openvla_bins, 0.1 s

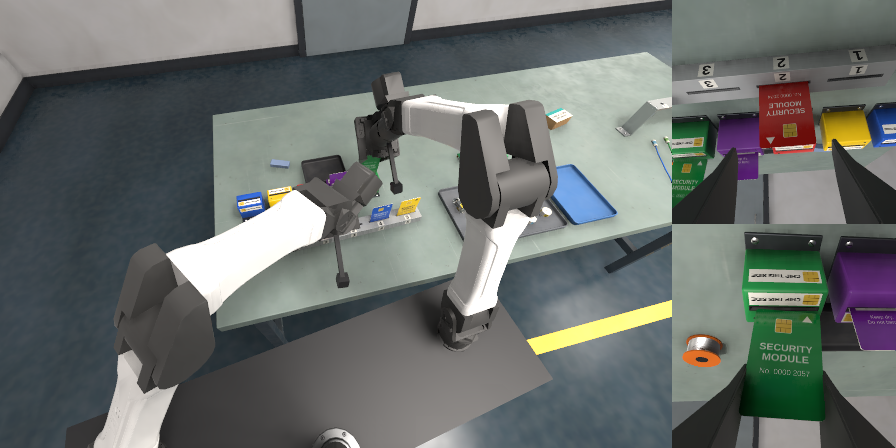R 93 -171 788, -21 -3 98, -97 13 -21, 53. L -19 8 679, -18 -13 98, -96 23 -14, 70. Camera 1493, 0 -54 -84

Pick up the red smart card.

127 129 128 129 131 126 169 128 128 128 128 128 128 238
